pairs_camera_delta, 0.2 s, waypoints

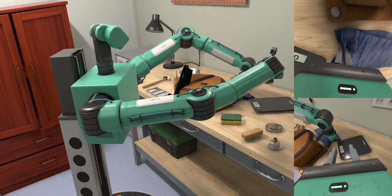R 562 -98 1422, 26 12 96, 97 -1 -26, 40. L 529 -1 1716, -2 83 56, -35 -53 77, 7. Camera 1536, -11 -92 -38

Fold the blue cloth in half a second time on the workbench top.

R: position x=+0 y=+0 z=+0 | L: position x=-3 y=-6 z=+4 rotation rx=-0.5 ry=+0.1 rz=-0.2 grip=+1
